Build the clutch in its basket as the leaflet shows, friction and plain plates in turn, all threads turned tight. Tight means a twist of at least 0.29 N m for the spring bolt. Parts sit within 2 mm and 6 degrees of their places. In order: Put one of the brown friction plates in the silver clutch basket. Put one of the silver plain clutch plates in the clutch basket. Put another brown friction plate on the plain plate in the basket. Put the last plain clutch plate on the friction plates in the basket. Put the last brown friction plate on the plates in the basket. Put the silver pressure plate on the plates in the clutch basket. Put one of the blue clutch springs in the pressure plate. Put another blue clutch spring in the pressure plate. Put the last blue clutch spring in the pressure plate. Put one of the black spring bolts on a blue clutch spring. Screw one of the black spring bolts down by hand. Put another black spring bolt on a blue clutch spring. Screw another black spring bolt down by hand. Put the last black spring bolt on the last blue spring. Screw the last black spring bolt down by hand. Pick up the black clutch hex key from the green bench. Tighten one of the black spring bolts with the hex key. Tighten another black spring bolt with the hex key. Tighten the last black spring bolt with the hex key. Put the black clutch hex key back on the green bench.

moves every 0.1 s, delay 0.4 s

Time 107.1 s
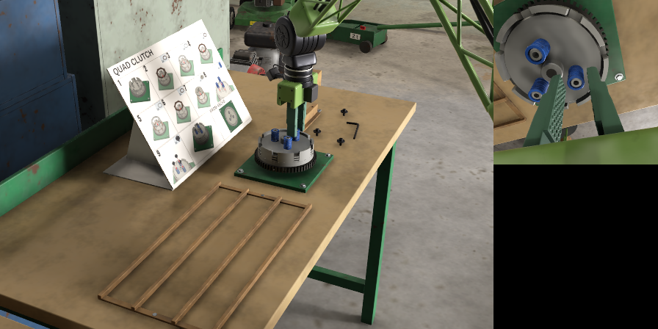C528 R531671607500600500553500585028e575535529

R521480517500475500500
R531492528500468500500
R536501531500466500500
R536510531500465500500
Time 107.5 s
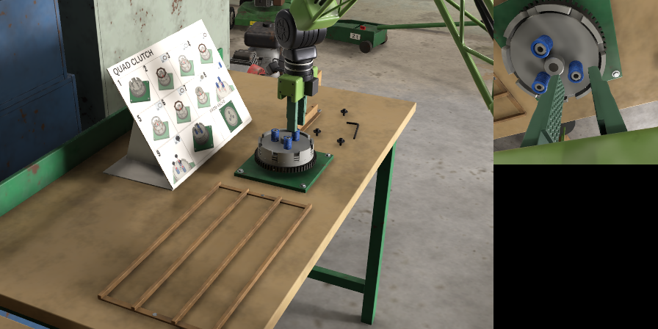C528 R532665608500600500545500589031e577533527

R535520529500464500500
R532528526500465500500
R528530524501467500500
R523526520501471500500
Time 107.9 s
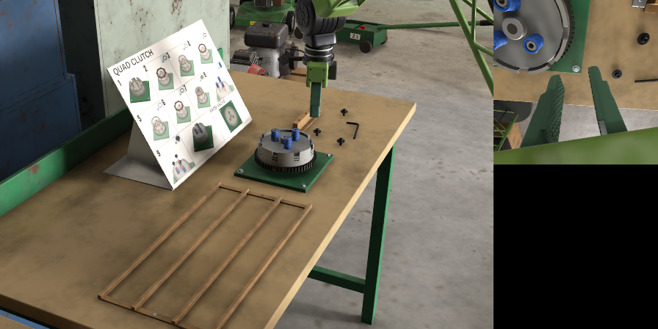C528 R544663619500600500504500600031e583534531

R517520515500478500500
R511513509500486500500
R505506504
hold
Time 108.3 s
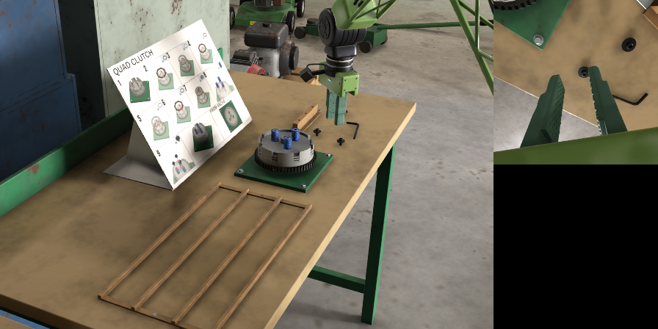C528 R557675629500600500455500589031e590541541

hold
R500508500
R500517500
R500522500
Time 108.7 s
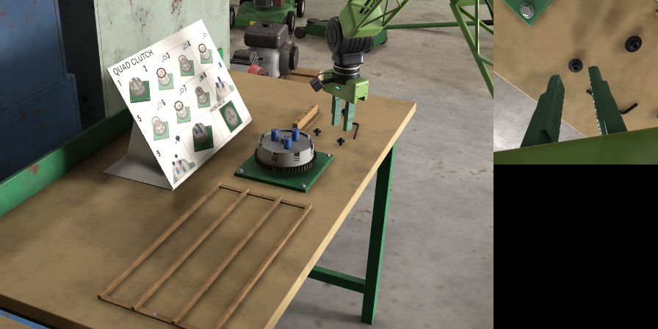C528 R561679633499600500440500580031e592546546

R500519499
R500514499
R500510500
hold
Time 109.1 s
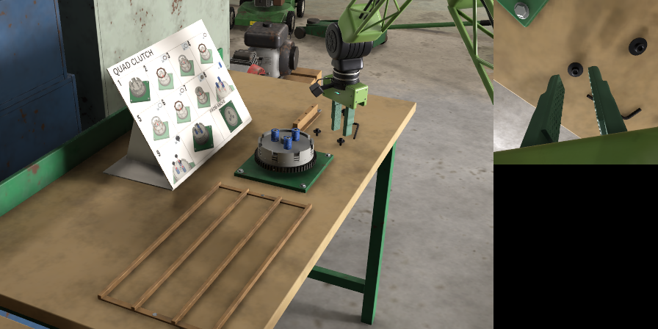C528 R561684633500600500440500580031e591547547

R500502500
R500501500501500500469
hold
hold
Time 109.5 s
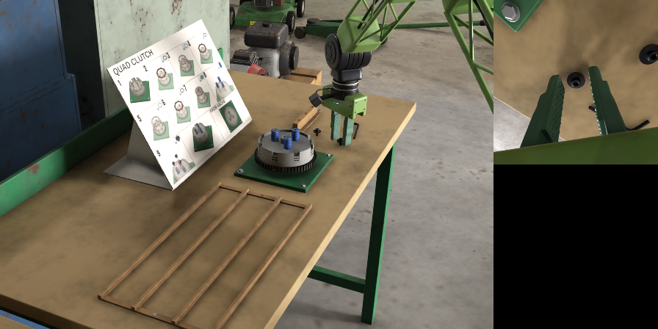C528 R561690633500600500440500580031e591551550

hold
hold
hold
hold
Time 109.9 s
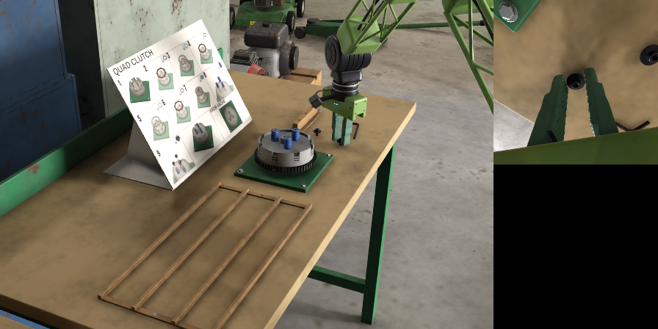C528 R561690633500600500440499580020e590551550

hold
R500486500
R499471499
R492460491
R484460483
R476462476
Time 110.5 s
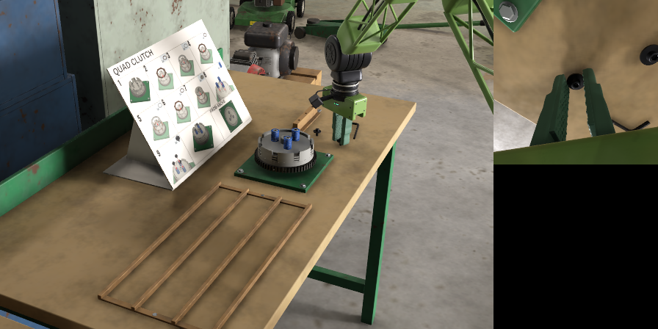C528 R561690633500600500440500580019e591550549

R472465471
R468473467
R466481464
R464491463499500500500
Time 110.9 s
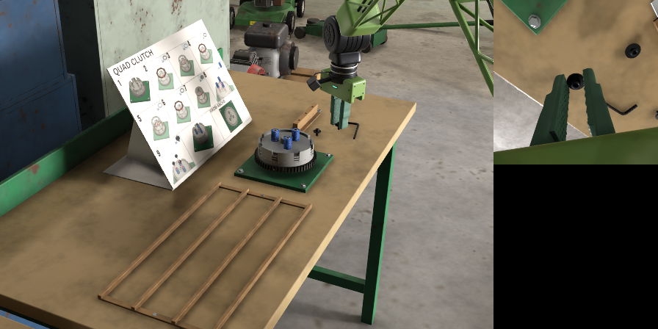C528 R557673628500600501440499580019e589539539

R464498463
R465502465
R469503468
R476502475
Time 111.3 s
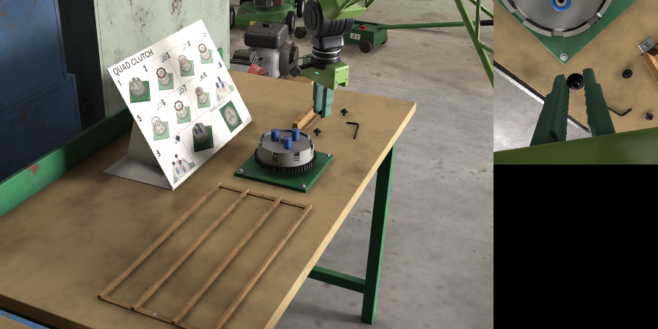C528 R545663616500600501440499580019e584532530

R484501483
R491501492
hold
R500500500
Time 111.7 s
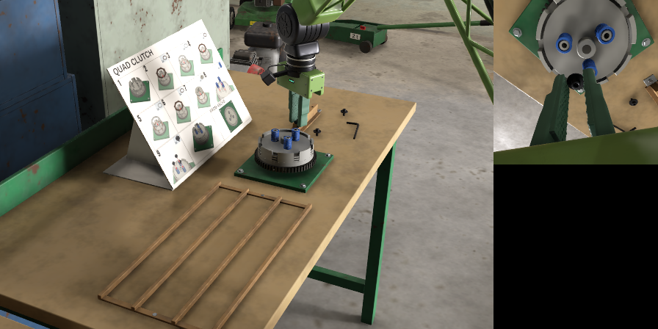C528 R529664599500600500440500580019e575529521

hold
R500501500
R500505500
R500509500
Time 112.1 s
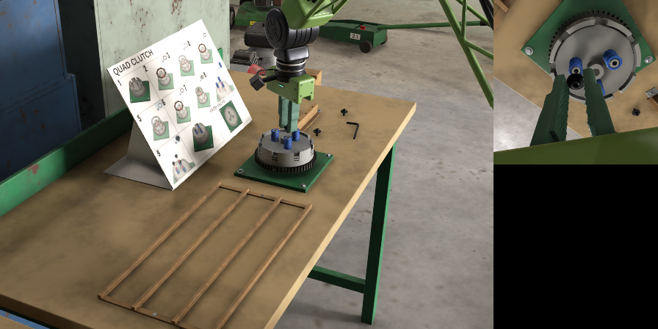C528 R525664596500600500440500580019e573528520

R500510500
R500508500
R500507500
R500506500
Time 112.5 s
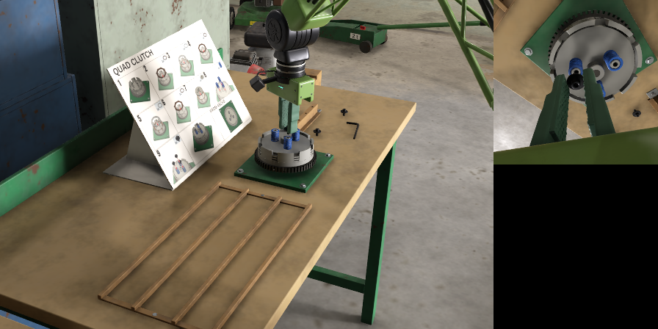C528 R525666596500600500440500580019e573529520

R500504500
hold
hold
R500501500500517500500
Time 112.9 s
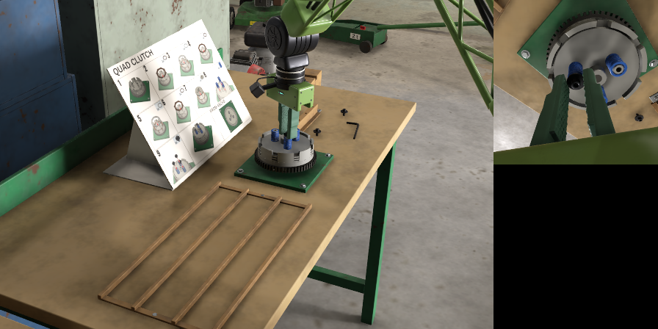C528 R525669596500600500440500580019e572531522

R500500500500534500500
R500499500500541500500
R501499500500541500500
R501499500500540500510
R501499499499528500505
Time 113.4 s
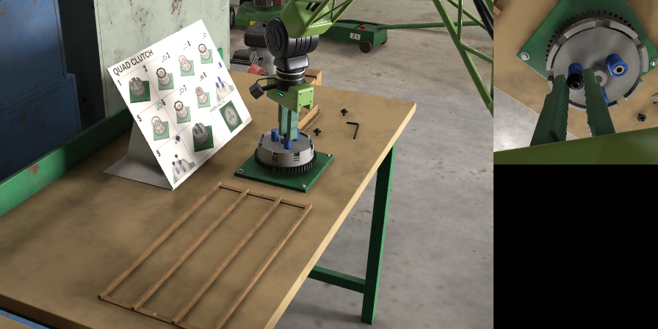C528 R525669596500600500455500589019e572531522

hold
R500499500500502500500
hold
R495500499500497500500
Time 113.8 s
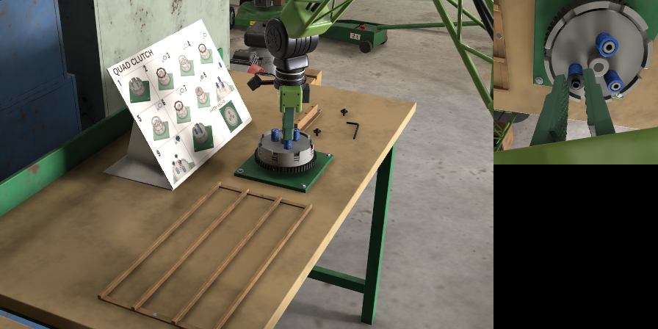C528 R525669596500600500511500599021e572531522

R489501497500494500500
R500501496500492500500
R516500496500491500500
R519500500500492500500
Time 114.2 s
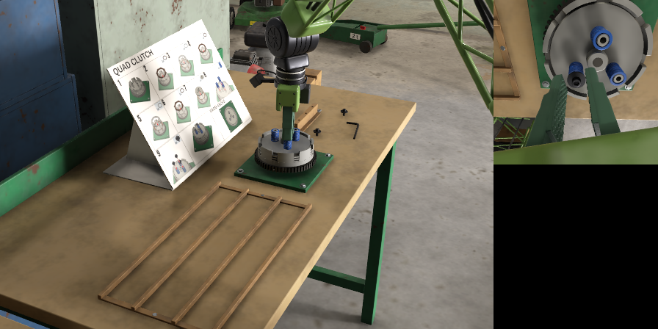C528 R525669596500600500516500599024e572530521

R509500505499492500500
R492500506499492500500
R479500502500492500500
R480501496500491500500
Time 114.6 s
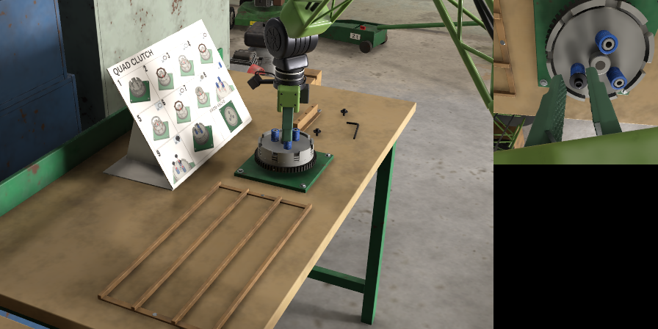C528 R528669596500600501504499600025e574529521

R493501492500492500500
R510500495500492500500
R521499501500492500500
R519499505500492500500
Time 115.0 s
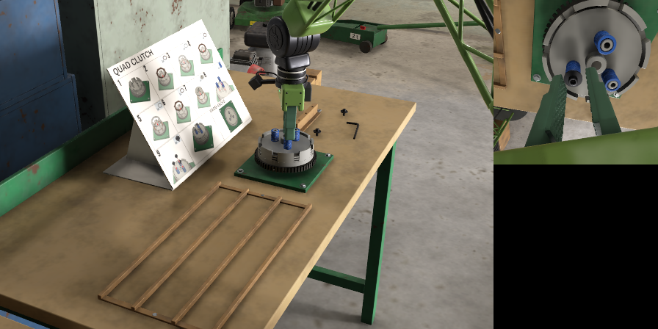C528 R524669597500600500494500600024e572531522

R507499507500492500500
R491500503500492499500
R480501497500492499500
R482501492500492500500
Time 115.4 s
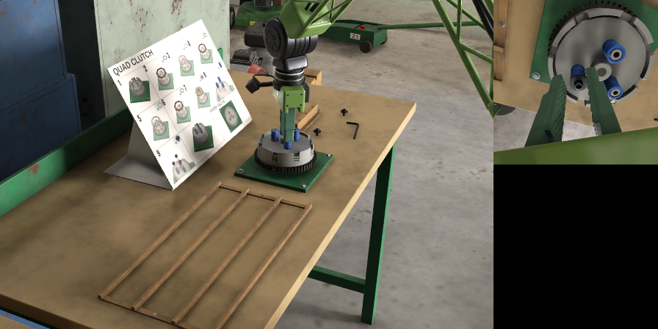C528 R528669596499600500480500598025e574530522

R495501491500492501500
R511500497500492501500
R520500506500492500500
R517500509500492499500
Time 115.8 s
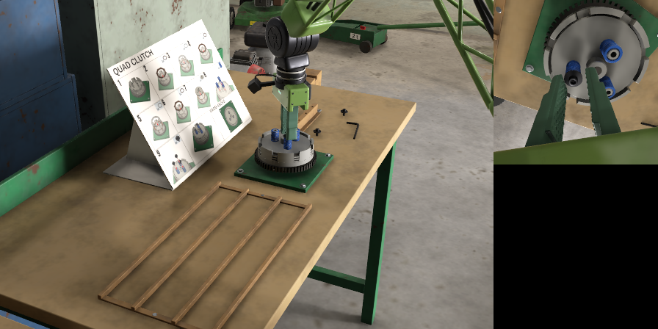C528 R524669597500600500470500595025e571531522

R505500509500492499500
R490500501500492500500
R482501492500492500500
R486500488500492500500
